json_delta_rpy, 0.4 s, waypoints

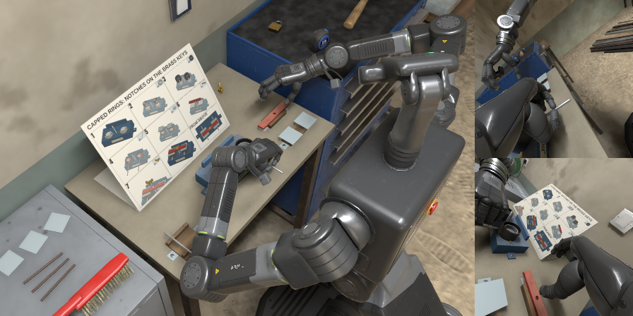R 454 -232 121, 27 30 -91, 61 68 41, 68, tips 15 5 125, 24 88 126, 6 89 125, -10 40 66, -22 39 60. L 333 -60 50, -7 -28 -96, 5 96 -29, 0, tips 18 -37 106, 19 -53 108, 7 -44 66, -10 -42 59, -21 -40 54. Base. Camera -118 660 1157, 39 -48 -78, -77 -63 0

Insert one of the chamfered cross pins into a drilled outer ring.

{"right": {"position": {"x": 0.0, "y": -0.1, "z": -0.1}, "thumb": {"thumb_x": 0.1, "thumb_y": -0.3, "thumb_z": 0.0}, "index": {"index_x": 0.0, "index_y": -0.2, "index_z": 0.0}, "middle": {"middle_x": 0.8, "middle_y": -0.3, "middle_z": 0.0}, "ring": {"ring_x": -0.1, "ring_y": -0.5, "ring_z": -0.6}, "little": {"little_x": 0.6, "little_y": 0.1, "little_z": -0.9}}, "left": {"position": {"x": 5.0, "y": -0.2, "z": 0.2}, "rotation": {"roll": 0.0, "pitch": -0.1, "yaw": 0.0}, "thumb": {"thumb_x": 0.2, "thumb_y": -1.8, "thumb_z": -0.9}, "index": {"index_x": 0.5, "index_y": 2.8, "index_z": -1.8}, "middle": {"middle_x": 0.0, "middle_y": -0.1, "middle_z": -0.1}, "ring": {"ring_x": -0.1, "ring_y": 0.0, "ring_z": -0.1}, "little": {"little_x": 0.4, "little_y": -0.5, "little_z": -0.3}}, "base": {"forward": 0.0, "left": -0.1, "turn_left": 0.0}}
